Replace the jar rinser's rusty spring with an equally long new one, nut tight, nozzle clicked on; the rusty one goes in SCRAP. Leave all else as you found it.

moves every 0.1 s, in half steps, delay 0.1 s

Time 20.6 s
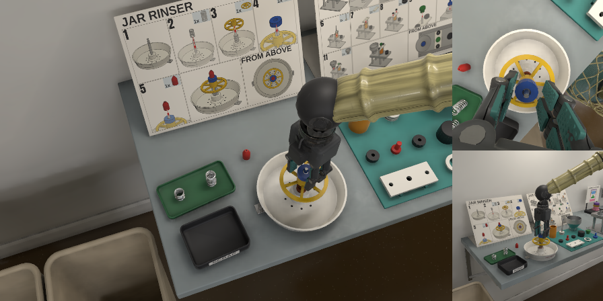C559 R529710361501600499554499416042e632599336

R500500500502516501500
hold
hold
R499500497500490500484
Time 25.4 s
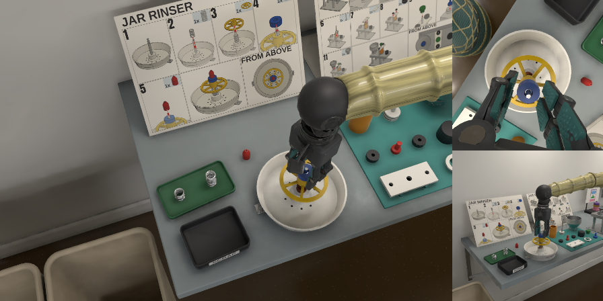C559 R529710361500600500443500582042e647639376

R500500500502604501500
R502500501500604500500e495458470
R499498497500602500500e494462472
R500498500500604500500
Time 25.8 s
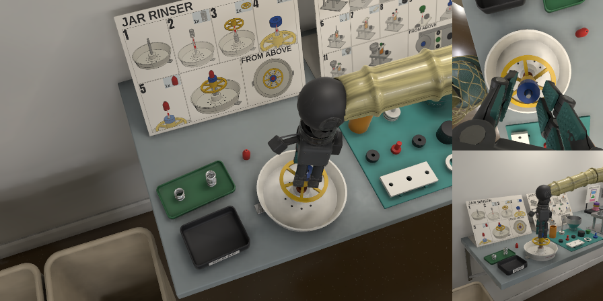C559 R528710361500600500520500598042e646629370

R500498500500604500500e490454463
R499498497500602500500
R500500500500604500500e486454457
R500498500502604501500
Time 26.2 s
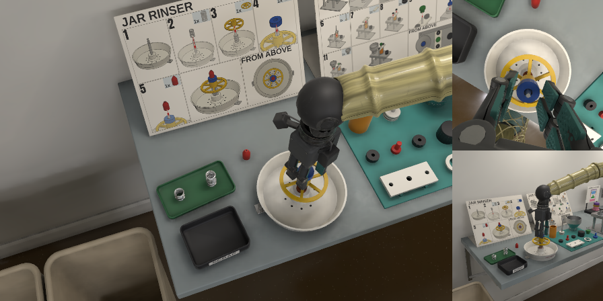C559 R528710361501600500584500554042e644619362

R500498500502604501500e483454450
R499498497500604500500
R500500500499604502500e477456445
R500498500500604500500
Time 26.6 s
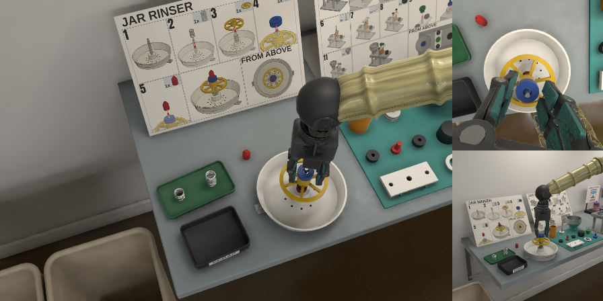C559 R528710361501600500597499475042e639609350

R501498498500602500500e469458439
R499498497502594501500
R500500500500580500500e473470448
R500500500500548500500
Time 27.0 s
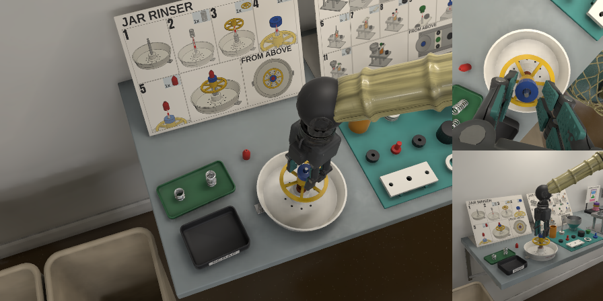C559 R529710361500600500554500416042e633599336

hold
hold
R501498498500500500500
hold
